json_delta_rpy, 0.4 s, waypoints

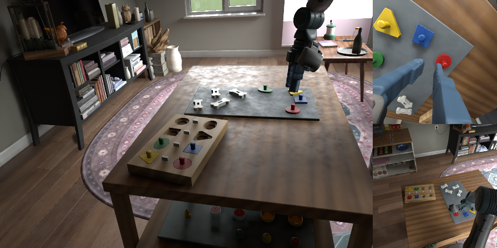R 429 -181 88, 12 11 -99, -28 96 7, 25. Base. Camera 483 920 529, 29 -83 -47, -96 -28 -8

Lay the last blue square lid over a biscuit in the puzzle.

{"arm": {"position": {"x": -32.0, "y": -45.1, "z": -14.3}, "rotation": {"roll": -0.4, "pitch": 0.3, "yaw": 0.0}}, "base": {"forward": 0.1, "left": 0.1, "turn_left": 0.0}}
